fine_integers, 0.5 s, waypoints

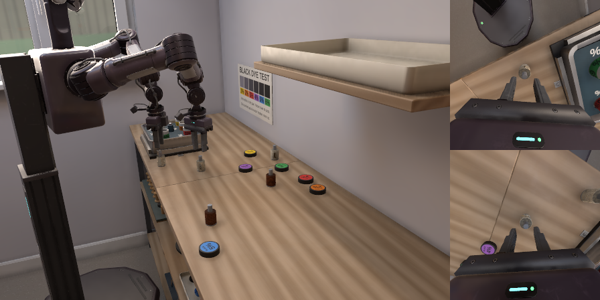R 448 -205 98, 0 0 -100, -28 96 0, 36. L 347 -45 98, 0 1 -100, 69 72 0, 36. Base. Camera -225 -1463 587, 50 80 -33, 84 -55 -6
44831,-20518,9767,-4368,31103,43,3641,34671,-4498,9848,-11764,-29107,-85,3634,0,0,0

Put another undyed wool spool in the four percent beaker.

44816,-20531,9770,-4367,31100,20,3641,34615,-4551,6639,-11784,-29164,-16,3634,4,-13,3
